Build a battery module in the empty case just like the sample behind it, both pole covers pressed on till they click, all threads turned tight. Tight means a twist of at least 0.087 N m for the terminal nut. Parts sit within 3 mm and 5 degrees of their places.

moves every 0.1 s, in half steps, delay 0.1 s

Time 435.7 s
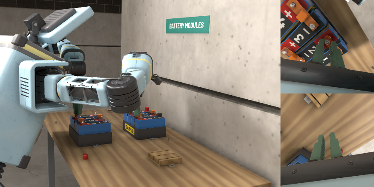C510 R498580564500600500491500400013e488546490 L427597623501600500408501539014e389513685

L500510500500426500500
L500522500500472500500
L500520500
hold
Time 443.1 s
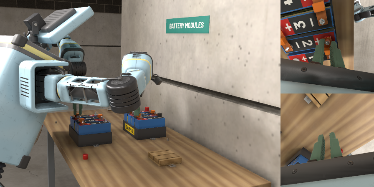C510 R498580564500600500491500400013e488546490 L427598623500600500400500497014e388503677

hold
hold
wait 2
L500500500500500500486
hold
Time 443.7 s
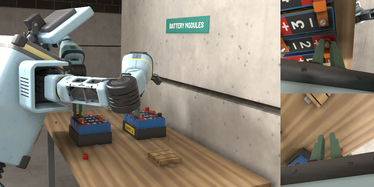C510 R498580564500600500491500400013e488546490 L427600623500600500400500495014e389504677

hold
hold
L500500500500506500500
L500500500500546500500e500508507
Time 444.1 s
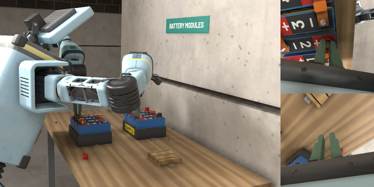C510 R498580564500600500491500400013e488546490 L427600623500600500400500495009e389504677

L500500500500592500500
L500500500500614500500
L500500500499618502500
L502500501499618502500e504532521
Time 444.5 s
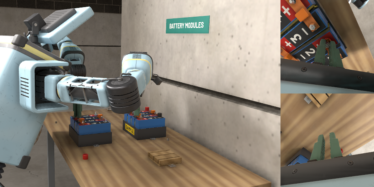C510 R498580564500600500491500400013e488546490 L427600623501600500413500550009e390508680

L503500499500618500500
L503500499500618500500
L503500499499620502500e502526515
L503500499499620502500
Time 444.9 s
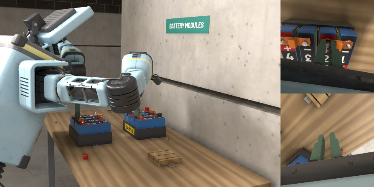C510 R498580564500600500491500400013e488546490 L427600623500600500484500599009e391515684

L501500498498620499500
L501500498498618499500e500522512
L501500498499618502500
L501500498499618502500
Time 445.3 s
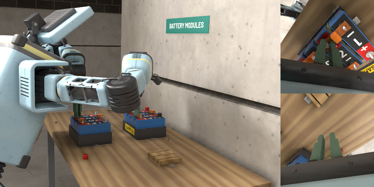C510 R498580564500600500491500400013e488546490 L427600623501600500567500574009e391521687

L501500498500618500500e501516505
L501500498500620500500
L501500498499618502500
L501500498499620502500e502516504
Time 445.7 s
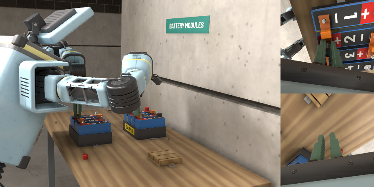C510 R498580564500600500491500400013e488547490 L427600623501600500600499494009e391525689

L500500500500620500500
L500500500500618500500
L500500500501618503500e503516502
L500500500501620503500
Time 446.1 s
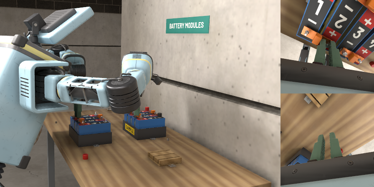C510 R498580564500600500491500400013e488546490 L427600623501600500558499418009e391529690

L500500500500618500500e500512504
L500500500500620500500
L500500500500614500500
L500500500502574501500e502506501
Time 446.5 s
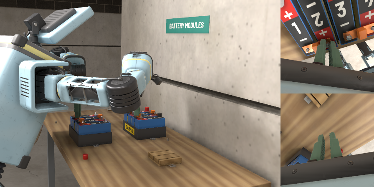C510 R498580564500600500491500400013e488546490 L427600623501600500472500404009e392532691

L499500502500528500500
hold
hold
L500500500502500501510
